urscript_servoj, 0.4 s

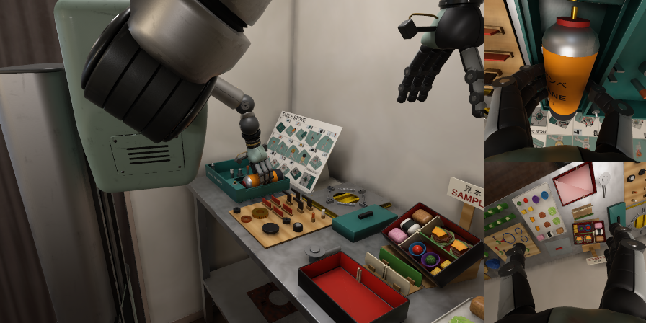R joints 140 13 -127 88 -71 49 67, 550 -103 1334, 0 0 -100, 0 100 0, 126, tips 0 -75 145, 23 74 147, 0 74 147, -23 74 147. L joints 70 89 -104 97 -44 -8 21, 399 587 919, 21 6 -98, -28 96 -1, 57, tips 0 39 145, 23 -36 146, 0 -35 147, -23 -34 147. Torso joints 888. Base. Camera 99 -581 1432, 18 92 -34, 98 -20 -3
servoj([2.4453, 0.2305, -2.2090, 1.5324, -1.2408, 0.8557, 1.1647]) # right
rq_move(0) # right
set_thumb([0.000, -0.075, 0.145]) # right
set_index([0.023, 0.074, 0.147]) # right
set_middle([0.000, 0.074, 0.147]) # right
set_ring([-0.023, 0.074, 0.147]) # right
servoj([1.2166, 1.5604, -1.8152, 1.6869, -0.7702, -0.1467, 0.3704]) # left
rq_move(140) # left
set_thumb([0.000, 0.039, 0.145]) # left
set_index([0.023, -0.036, 0.146]) # left
set_middle([0.000, -0.035, 0.147]) # left
set_ring([-0.023, -0.034, 0.147]) # left
set_torso([0.888])
set_base([0.000, 0.000, 0.0000])

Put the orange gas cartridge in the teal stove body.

servoj([2.4448, 0.2291, -2.2092, 1.5310, -1.2408, 0.8561, 1.1645]) # right
servoj([1.2179, 1.5615, -1.8138, 1.6871, -0.7724, -0.1460, 0.3698]) # left
rq_move(126) # left
set_thumb([0.000, 0.043, 0.145]) # left
set_index([0.023, -0.039, 0.147]) # left
set_middle([0.000, -0.039, 0.147]) # left
set_ring([-0.023, -0.038, 0.147]) # left
set_base([0.000, 0.000, 0.0003])
